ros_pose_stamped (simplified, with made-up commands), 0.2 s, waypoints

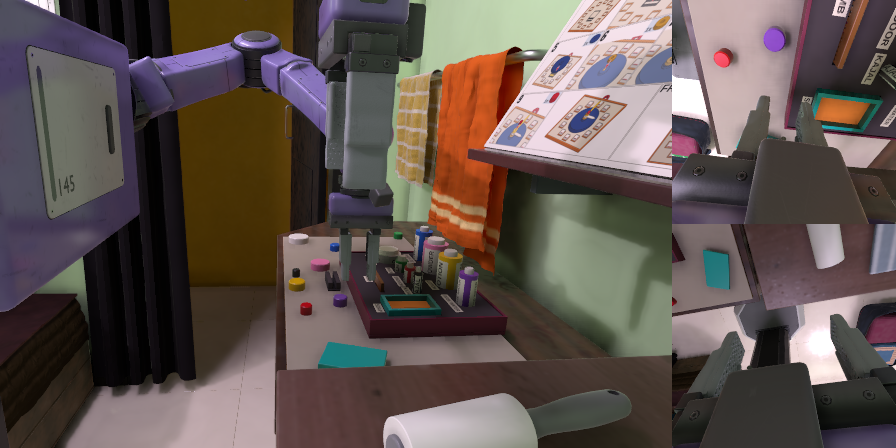R 390 -167 297, 0 0 -100, 0 -100 0, 94. L 461 125 93, 0 -9 -100, 100 -6 1, 30. Base. Camera 331 -499 333, 14 96 -25, 99 -14 4
right_pose: {position: {x: 0.3898, y: -0.1672, z: 0.2972}, orientation: {x: -1.000, y: -0.001, z: 0.000, w: 0.001}}
right_gripper: {position: 0.0940}
left_pose: {position: {x: 0.4614, y: 0.1253, z: 0.0935}, orientation: {x: 0.728, y: 0.684, z: -0.028, w: 0.032}}
left_gripper: {position: 0.0305}
base: {forward: 0.0000, left: 0.0000, turn_left: 0.000}

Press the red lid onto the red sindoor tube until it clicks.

right_pose: {position: {x: 0.3899, y: -0.1673, z: 0.2972}, orientation: {x: -1.000, y: -0.001, z: -0.001, w: 0.001}}
left_pose: {position: {x: 0.4075, y: 0.1409, z: 0.0786}, orientation: {x: 0.739, y: 0.674, z: -0.007, w: 0.009}}
base: {forward: 0.0001, left: 0.0000, turn_left: 0.000}
